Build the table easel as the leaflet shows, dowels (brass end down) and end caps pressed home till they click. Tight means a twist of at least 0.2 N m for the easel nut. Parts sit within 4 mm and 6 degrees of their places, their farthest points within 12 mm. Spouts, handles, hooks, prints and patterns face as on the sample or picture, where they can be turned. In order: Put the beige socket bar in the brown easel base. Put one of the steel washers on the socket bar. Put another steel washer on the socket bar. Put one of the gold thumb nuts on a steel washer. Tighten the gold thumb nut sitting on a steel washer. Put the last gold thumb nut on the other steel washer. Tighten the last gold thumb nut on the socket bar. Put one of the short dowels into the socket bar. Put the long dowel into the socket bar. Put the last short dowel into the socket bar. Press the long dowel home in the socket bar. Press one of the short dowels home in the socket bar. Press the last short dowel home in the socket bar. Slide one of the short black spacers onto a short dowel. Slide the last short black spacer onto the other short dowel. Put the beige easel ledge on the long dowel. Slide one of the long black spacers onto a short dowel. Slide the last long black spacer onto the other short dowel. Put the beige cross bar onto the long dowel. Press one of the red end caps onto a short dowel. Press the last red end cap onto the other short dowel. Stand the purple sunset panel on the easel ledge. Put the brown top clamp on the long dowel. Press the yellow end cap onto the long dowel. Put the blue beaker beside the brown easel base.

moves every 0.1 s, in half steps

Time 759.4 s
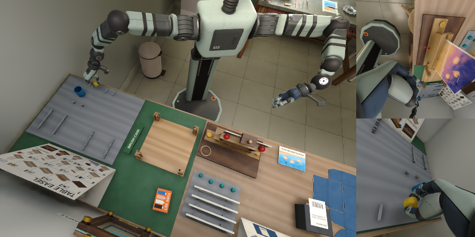C566 R386717404503600501416503445018t513524604i519554605m504554605r492535547e448618410 L621669343412503453510404474000t518463568i514460605m505463563r492466556e690628424

R574474442502482496500 L515504501493498496500
R573474439502482496500 L506500501498498499500
R572474441500484496500
R574472442500484496500
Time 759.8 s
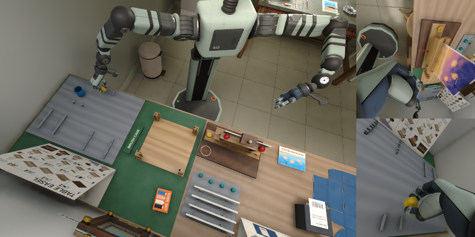C566 R402712391505600503424505435018t512523604i519554605m504554605r491536547e456609402 L623670342413503452510403476000t518463568i514460605m505463563r492466556e691629425

R574472442501482498500 L501498503
R574472442501482498500
R574474442500484496500
R576474443500484496500
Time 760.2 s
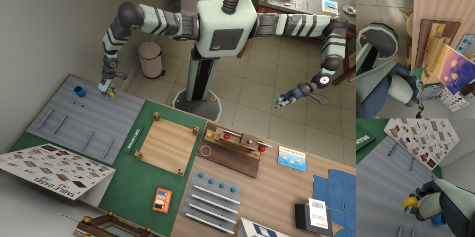C566 R418707379506600504433507426018t512523604i519554605m504554605r492536547e466601395 L623670342413503452510403477000t518463568i514460605m505463563r492466556e691629425

R577472446502482496500
R576472447502482496500
R577474448500484496500
R578474451500484496500
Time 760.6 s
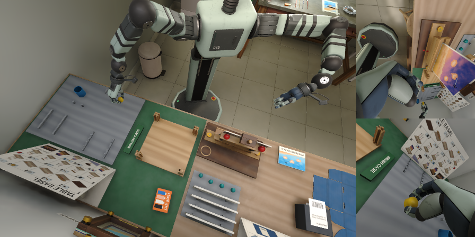C566 R434701367508600506443509419018t512524604i519554605m504554605r491536547e478594390 L623670342413503452510403476000t518463568i514460605m505463563r492466556e691629425

R578472451500482496500
R576472450502482496500
R577474448502482496500
R577474448500484496500
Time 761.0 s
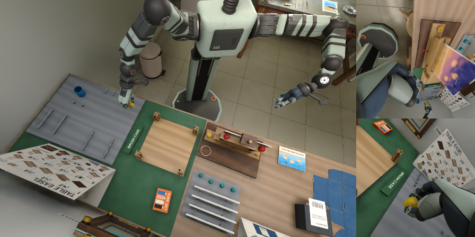C566 R451696356509599509454512412018t512524604i519554605m504554605r491536547e492589387 L623670343413503452510403476000t518463568i514460605m505463563r492466556e691629426

R576474450500484496500
R578474451500482496500
R579474454499482497500
R581472455499484497500
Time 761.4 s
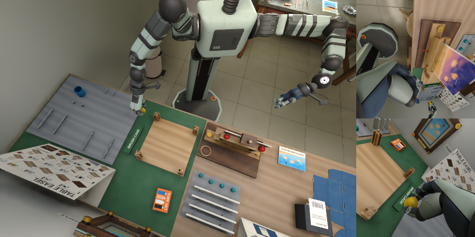C566 R468690346511599510466513407018t512524604i519554605m504554605r491536547e504586387 L623670342413503452510403476000t518463568i514460605m505463563r492466556e691629426

R581472455502484496500
R580474457502482496500t500519494i499489497m501491497
R580474457500482496500
R581474455500482496500
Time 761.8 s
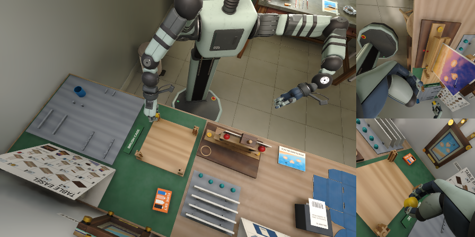C566 R485685336511599512478515404018t511523604i520553606m506555606r491536547e516584388 L624670342413503452510403476000t518463568i514460605m505463563r492466556e691629426

R580474457502484496500
R581474455501484498500
R583474456499482497500t504519494i498490496
R584472457500482496500
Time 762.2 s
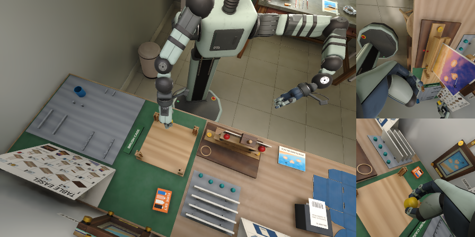C566 R503680326511598515490516402018t510523604i520552606m506555606r491536547e525584389 L624670342413503452510403476000t518463568i514460605m505463563r492466556e691629426

R588472459500482496500
R590472459500482496500e533510497
R594472460500480496500
R597472459502480496500e515510492
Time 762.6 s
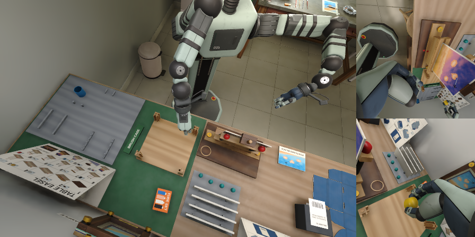C566 R523674317512598517504517401018t511523604i520553605m506555606r491536547e531585389 L624670343413503452510403476000t518463568i514460605m505463563r492466556e691629426

R596470461502480496500e500508491
R593470461500482496500t505520494m499490496
R594470460500482496500
R594470460500482496500
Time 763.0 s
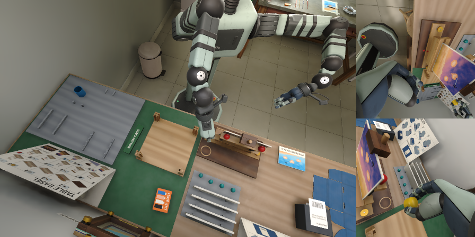C566 R544668309511597520519518403018t512523604i520553605m506554606r491536547e533588387 L624670343413503452510403477000t518463568i514460605m505463563r492466556e691629426

R593472461500480496500
R590472462500482496500
R582474465502484496500
R573478469502486496500
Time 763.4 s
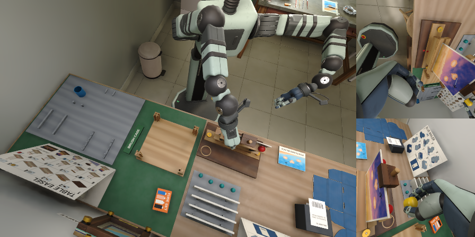C566 R564662300511597523531518407018t513523604i520553605m505554605r491536547e534595380 L624670342413503452510403476000t518463568i514460605m505463563r492466556e691629426

R562480474499486497500
R552482478499488497500
R539486487499492497500
R524492493499496497500
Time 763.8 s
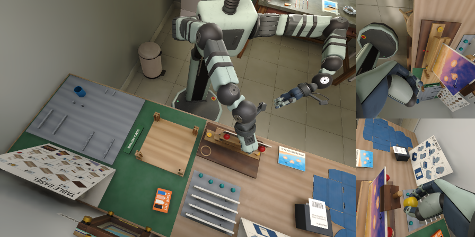C566 R575659295510597524539518410018t513523605i520553605m505554605r491536547e534604374 L624670342413503452510403476000t518463568i514460605m505463563r492466556e691629426

hold
R499498502
R496498503500500500500
hold
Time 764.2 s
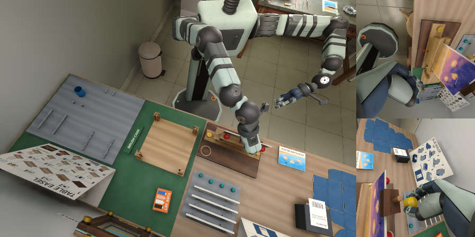C566 R577658295511597524540518410018t513523605i520553605m505554605r491536547e534606372 L624670343413503452510403477000t518463568i514460605m505463563r492466556e691629426

hold
Rt501520493
hold
R494498506 L496498503
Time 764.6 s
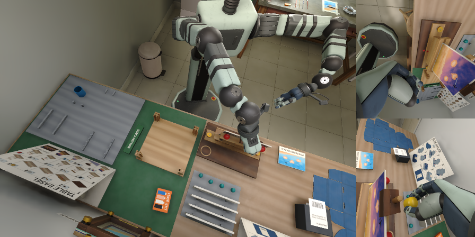C566 R577658294511596524540518410018t513523604i520553605m505554605r491536547e534606372 L624670342413503452510403476000t518463568i514460605m505463563r492466556e691629426

L495498502
hold
hold
hold
R498500504
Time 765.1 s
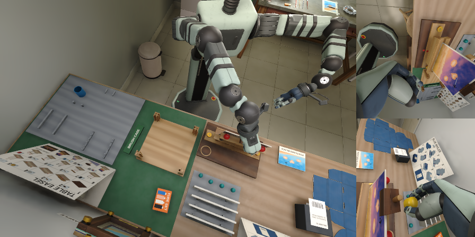C566 R577658295511597524540518410018t513523604i520553605m505554605r491536547e534605373 L623670342413503452510403477000t518463568i514460605m505463563r492466556e691629426

R502500505
R505500507500498500500
R507498508
R507498508
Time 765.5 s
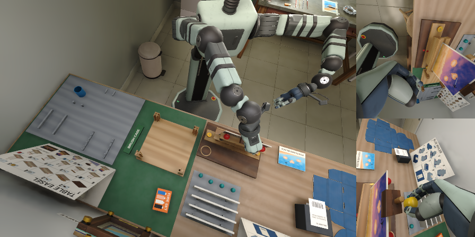C566 R578658295510596524541518411018t513523604i520553605m505554605r491536547e534605373 L623670342413503452510403476000t518463568i514460605m505463563r492466556e691629426

R508498506502500501500
R508498506
R508498506
R507498508
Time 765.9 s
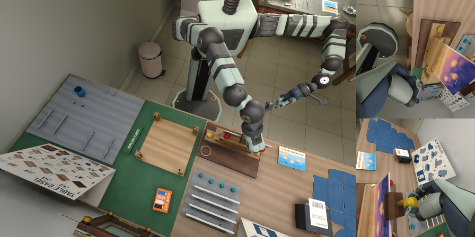C566 R580658296510596525541519411018t513523604i520553605m505554605r491536547e535606373 L623670342413503452510403476000t518463568i514460605m505463563r492466556e691629426

R507498508
R505500507
R503504506
R501508507
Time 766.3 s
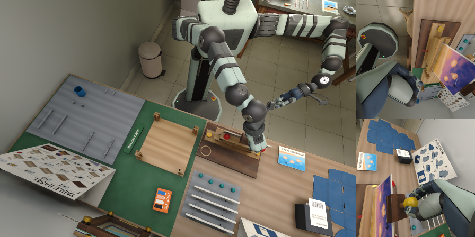C566 R582659297510596525541519411018t513523604i520553605m505554605r491536547e536606373 L623670342413503452510403477000t518463568i514460605m505463563r492466556e691629426

R499508506
R499508506
R499510506
R496508507
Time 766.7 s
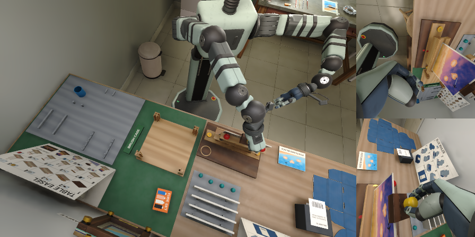C566 R582661297510596525541519411018t513523604i520553605m505554605r491536547e537606374 L623670342413503452510403476000t518463568i514460605m505463563r492466556e691629426

R496508507
hold
R498502504
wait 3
Rt504529487i498485494m499487494
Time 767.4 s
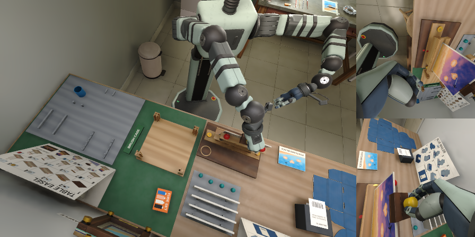C566 R582662298510596525541519411018t513523604i520553605m505554605r491536547e537605374 L623670342413503452510403476000t518463568i514460605m505463563r492466556e691629426

R497502505t505536482i497481492m499483492
R497506505
R499508506t505536481i496480491m499481491
R499512506503498499500
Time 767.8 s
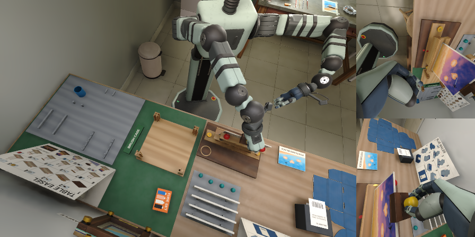C566 R583662298510596525541519411016t513525604i519553605m505554605r491536547e538605374 L623670343413503452510403477000t518463568i514460605m505463563r492466556e691629426

R499514506
R497518505
R499520506
Rt499536481i502478491m502484493
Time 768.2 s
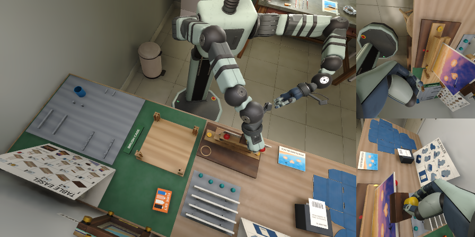C566 R583663298510596525542518411015t519525604i514553605m502551605r491536547e537606374 L623670343413503452510403477000t518463568i514460605m505463563r492466556e691629425

hold
R500518509t495535482m501485493
Rt495536481i495481492
Ri494484493
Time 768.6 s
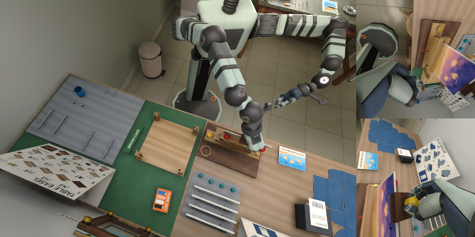C566 R583663298510596525541518411014t515525604i522550605m504553605r491536547e538606374 L623670343413503452510403477000t518463568i514460605m505463563r492466556e691629425

R499518506
R496500500500500500500t501535482i498482492m502481491
hold
hold
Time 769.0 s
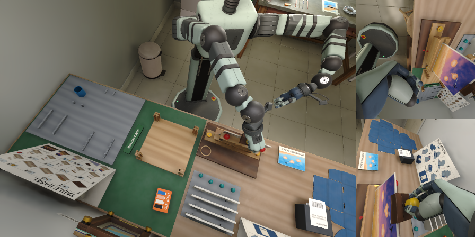C566 R583663298510596525542518411014t513525604i518551605m499552605r491536547e538606374 L623670342413503452510403476000t518463568i514460605m505463563r492466556e691629425

hold
hold
R496498503t499535481i500481492m505481490
hold
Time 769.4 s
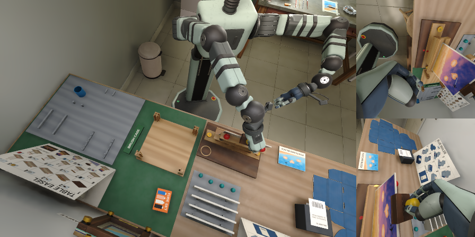C566 R583663298510596525542518411014t513525604i516552605m500552605r491536547e538605374 L623670342413503452510403477000t518463568i514460605m505463563r492466556e691629425

R496500503
Rt500536482m501481491
hold
Ri501484493m499481491
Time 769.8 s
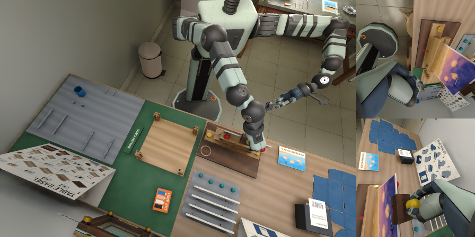C566 R584662298510596525542518411015t506524603i516550604m505554606r491536547e538605374 L624670343413503452510403477000t518463568i514460605m505463563r492466556e691629425

hold
Rt509536482m500480489
Rt504524492i499492497m503485494
Rt499504499i499499500m502497499
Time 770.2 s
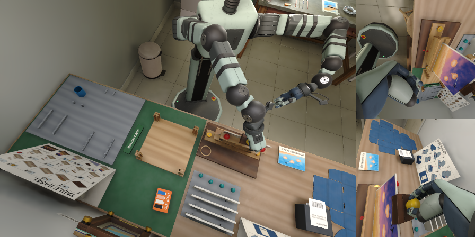C566 R584662298510596525542518411015t506524603i519548604m504555606r491536547e538605374 L623670343413503452510403477000t518463568i514460605m505463563r492466556e691629425

Rt499499500i498501500m499500500
Ri499501500m500501500
Rt499500499i499501500m500501500
Rt499500499i499501500m500501500
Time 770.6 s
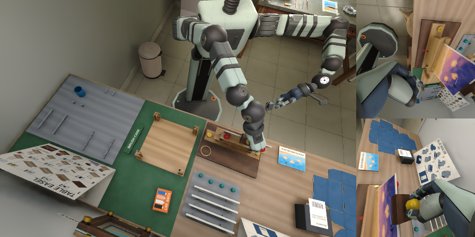C566 R584662298510596525542518411019t506521604i518550605m503556606r491536547e538605374 L623670342413503452510403476000t518463568i514460605m505463563r492466556e691629425

Rt499497499i499504500m499504500
Rt502494500i500510500m500507499r500499503
Rt505492501i501514500m501507499r500498505
Rt506495501i502512500m502505499r500498506
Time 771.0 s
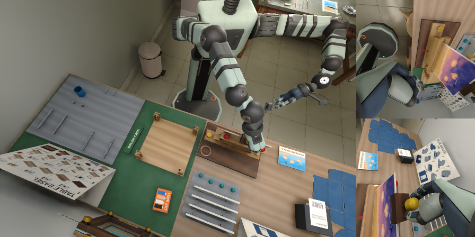C566 R583663298510596525542519411032t507516603i517559605m503562606r492535549e538605374 L623670342413503452510403476000t518463568i514460605m505463563r492466556e691629425

Rt505498501i502505501r500499505
Ri502500501r500499504
R498500504t501501500i501498500m501500500
R494504503
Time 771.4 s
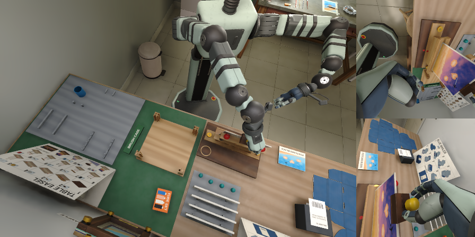C566 R583663298510596525542518411038t512514604i520564606m505564605r492534555e538605374 L623670342413503452510403476000t518463568i514460605m505463563r492466556e691629426

R492502502502500501500
R492484498
R492466494t500502500i500498500m500497500
R494458490t500504500i500496500m500495500
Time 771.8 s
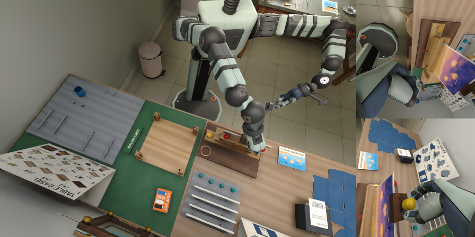C566 R582661297510596526542519411037t512515604i520564605m505564605r492533555e536606373 L623670342413503452510403477000t518463568i514460605m505463563r492466556e691629426

R496462491t500504500m500495500
R497472494t500504500i500496500m500495500
R496484498499502502500t500504500i500496500m500495500
Rt500504500i500496500m500495500
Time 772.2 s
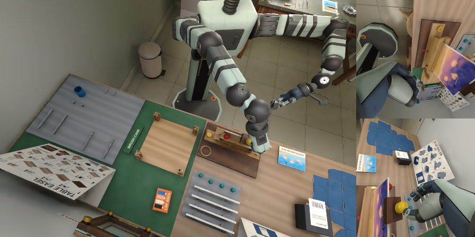C566 R582654295510596525541519411026t512519604i520558605m505557605r492533555e535609371 L623670342413503452510403476000t518463568i514460605m505463563r492466556e691629426

Rt500504500i500496500m500495500
R497498505t500504500i500496500m500495500
Rt500504500i500496500m500495500
Rt500504500i500496500m500495500
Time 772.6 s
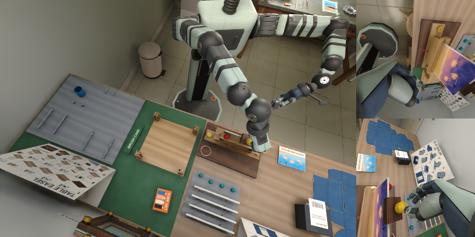C566 R582654295509596525541520411016t512524604i520554605m505551605r492533555e535609371 L623670342413503452510403477000t518463568i514460605m505463563r492466556e691629426

Rt500504500i500496500m500495500
Rt500504500i500496500m500495500
Rt500504500i500496500m500495500
Rt500504500i500496500m500495500
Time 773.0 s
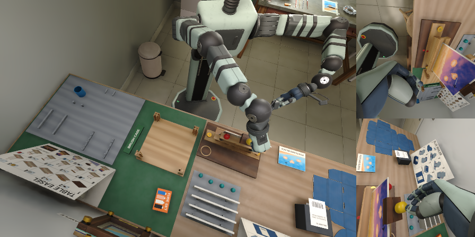C566 R582654295509596525541520411007t513528604i520549605m505545606r492533555e535609371 L623670342413503452510403476000t518463568i514460605m505463563r492466556e691629426

Rt500504500i500496500
Rt500504500i500495500
R495502504t500504500i500495500
R494506506498498499500t500505500
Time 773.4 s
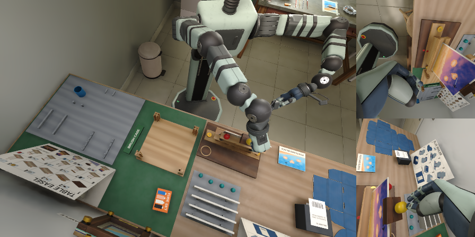C566 R582654295509596525541520411000t513532604i520545605m505542606r492533555e535609371 L623670342413503452510403476000t518463568i514460605m505463563r492466556e691629426

R495510509i500498500
R495508509t501508497i499496498m500496497r500500499
R496504507498500499500t502519491i497490495m499490494r500500498
Rt503524488i496487494m499488493r500500497
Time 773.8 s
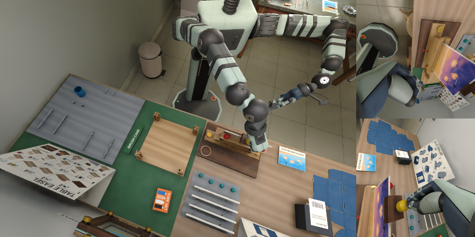C566 R582656296509597524541518411000t513536604i520542605m505541605r492534555e535607372 L623670342413503452510403477000t518463568i514460605m505463563r492466556e691629426

Rt501515494i498492497m499493496
Rt500505498i499497499m500498499r500500498
R496500503t499499500i499499500m500501500r500500498
R498502504i499499500r500500498
